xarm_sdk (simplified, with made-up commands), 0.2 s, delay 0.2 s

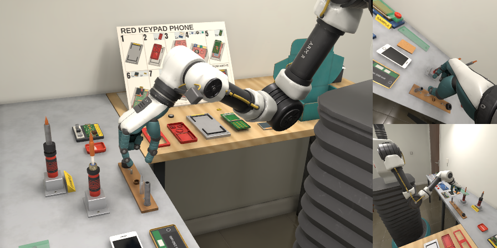R 456 -327 128, 0 0 -100, 98 -22 0, 14, tips 15 26 124, 15 68 126, 6 44 74, -10 41 66, -21 39 59. Base. Camera 830 370 583, -53 -74 -42, -82 57 3
arm.set_servo_cartesian([455.8, -326.5, 127.6, 180.0, -0.1, 77.3])
arm.set_gripper_position(127)
arm.move_thumb(14.8, 26.3, 124.3)
arm.move_index(14.9, 67.6, 125.7)
arm.move_middle(6.4, 43.6, 73.9)
arm.move_ring(-10.0, 40.7, 66.0)
arm.move_little(-21.1, 39.3, 59.4)
base.move(0.0, 0.0, 0.0)

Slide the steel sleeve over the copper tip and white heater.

arm.set_servo_cartesian([441.8, -317.6, 72.1, 180.1, 0.0, 77.4])
arm.set_gripper_position(130)
arm.move_thumb(14.8, 26.4, 124.3)
arm.move_index(14.7, 67.4, 125.7)
arm.move_middle(6.4, 43.7, 73.4)
arm.move_little(-21.6, 39.3, 59.4)
base.move(0.2, -0.1, 0.0)
